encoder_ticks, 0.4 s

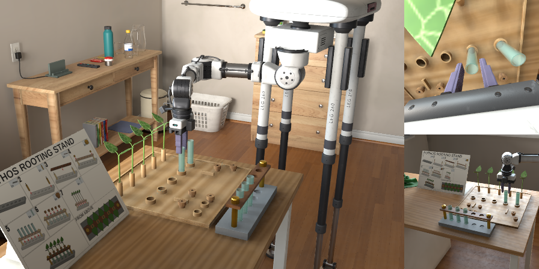R joints 80 89 -89 106 89 -91 -73, 679 -220 111, 1 0 -100, -99 -17 -1, 32. Torso joints 650. Base. Camera 2021 689 775, -80 -49 -35, -53 85 2
2956,3063,1037,3256,3063,1013,1215,32,650,0,0,2048

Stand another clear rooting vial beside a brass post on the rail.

2956,3069,1046,3256,3071,1006,1215,14,650,0,0,2048
